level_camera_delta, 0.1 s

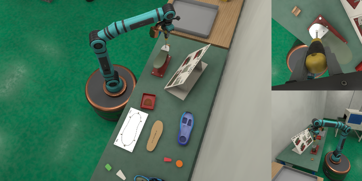R 126 1263 1079, -2 100 -1, 53 0 -85, 31. Base. Camera 1588, -8 90 43, 100 9 0

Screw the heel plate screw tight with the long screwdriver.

R500499500501474500490
